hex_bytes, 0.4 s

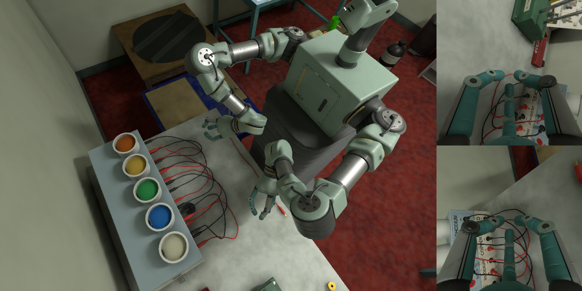R -27 856 547, -72 63 28, 56 78 -29, 20, tips 0 -18 147, 16 9 146, -15 9 147. L 174 879 199, -21 64 -74, 7 -75 -66, 20, tips 0 18 147, 16 -9 147, -16 -9 147. Base. Camera 1788, 2 88 48, 100 -2 0

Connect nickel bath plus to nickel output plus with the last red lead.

A9983192979DA899F2DB38008008008008008008008008009A572173F81BB10663DB7800800800800800800800800800800800800
